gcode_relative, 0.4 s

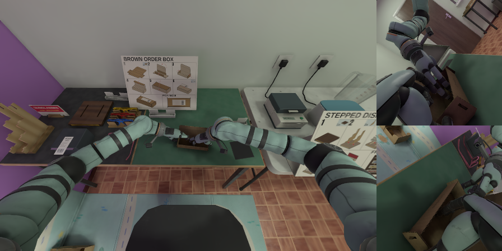R 464 -69 749, 19 -15 -97, 12 98 -12, 80, tips 14 -8 104, 17 79 106, 5 91 104. L 478 30 763, 9 -43 -90, 12 90 -42, 29, tips 13 -11 90, 13 -67 91, 5 -37 63. Base. Head 0 45. Camera 148 -1 1340, 59 0 -81, 0 -100 0

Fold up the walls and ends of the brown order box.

T1 G91 G1 X-4.8 Y1.0 Z37.6 A0.0 B0.0 C0.0 S79.4
T1 M100 (thumb) 0.0 -1.0 0.0
T1 M100 (index) -0.5 4.7 -0.7
T2 G91 G1 X1.7 Y12.9 Z21.1 A0.0 B0.0 C0.0 S28.4
